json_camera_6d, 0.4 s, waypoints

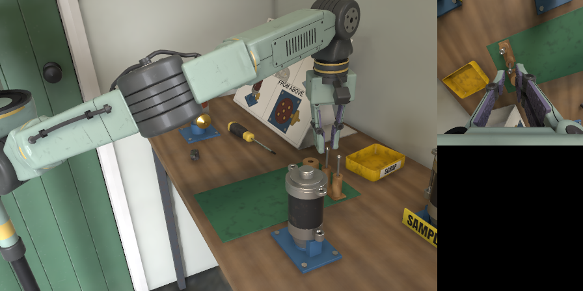R 226 -10 797, 8 88 47, -100 8 1, 19. Base. Camera 497, -9 -88 -47
{"arm": {"position": [0.226, -0.010, 0.797], "rotation": [0.027, 0.465, -0.885, -0.996, 0.085, 0.015], "gripper": 0.019}, "base": [0.000, 0.000, 0.000]}

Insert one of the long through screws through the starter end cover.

{"arm": {"position": [0.226, -0.007, 0.798], "rotation": [0.027, 0.465, -0.885, -0.996, 0.085, 0.015], "gripper": 0.019}, "base": [0.000, 0.000, 0.000]}
